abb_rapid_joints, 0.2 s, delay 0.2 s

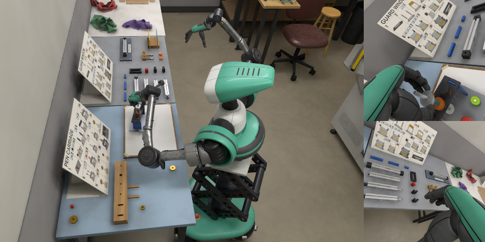R joints 126 93 -71 105 -87 97 -168, 403 -459 329, 0 1 -100, 100 0 0, 96, tips 15 -12 123, 21 106 124, 4 106 125, -13 107 122, -28 104 102. L joints 77 23 -57 105 39 -92 51, 555 0 139, 6 -3 -100, -98 20 -7, 25, tips 15 -28 124, 24 -68 125, 6 -68 125, -10 -43 56, -22 -41 51. Torso joints 199. Base. Camera -44 1011 1286, 21 -65 -73, -92 -38 6
T_ROB_R: MoveAbsJ [125.7,93.4,-70.7,105.1,-86.9,97.4,-167.7], vmax, fine, tool0;
T_ROB_R: g_MoveTo 96.0;
T_ROB_R: Set_thumb [15.0,-12.0,123.1];
T_ROB_R: Set_index [21.1,105.7,124.2];
T_ROB_R: Set_middle [4.0,106.3,125.3];
T_ROB_R: Set_ring [-12.5,106.7,121.6];
T_ROB_R: Set_little [-28.1,104.4,102.2];
T_ROB_L: MoveAbsJ [76.6,23.0,-56.6,105.0,39.0,-92.4,50.8], vmax, fine, tool0;
T_ROB_L: g_MoveTo 25.0;
T_ROB_L: Set_thumb [15.5,-27.6,124.0];
T_ROB_L: Set_index [23.6,-67.6,124.9];
T_ROB_L: Set_middle [6.1,-67.7,124.7];
T_ROB_L: Set_ring [-10.0,-43.2,55.7];
T_ROB_L: Set_little [-21.8,-41.5,50.7];
Set_torso [199.4];
Set_base [0.0,0.0,0.0];

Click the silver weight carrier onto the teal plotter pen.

T_ROB_R: MoveAbsJ [125.7,93.3,-70.7,105.0,-87.0,97.4,-167.7], vmax, fine, tool0;
T_ROB_L: MoveAbsJ [76.2,23.1,-56.8,105.0,38.7,-92.0,50.8], vmax, fine, tool0;
T_ROB_L: g_MoveTo 10.5;
T_ROB_L: Set_thumb [16.9,-40.6,120.4];
T_ROB_L: Set_index [22.7,-60.1,123.3];
T_ROB_L: Set_middle [6.1,-62.6,122.8];
T_ROB_L: Set_ring [-10.1,-43.5,55.5];
T_ROB_L: Set_little [-21.4,-41.5,50.7];
Set_base [0.0,0.1,0.0];
